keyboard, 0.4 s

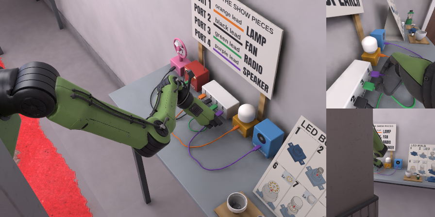R 97 1105 947, 45 81 38, 55 8 -83, 4, tips 18 33 106, 18 61 108, 7 43 74, -10 40 66. Base. Camera 1127, -6 74 67, 100 8 0

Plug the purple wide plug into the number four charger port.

> d2 w2 x4 thumb 0 2 0 index 1 -6 0
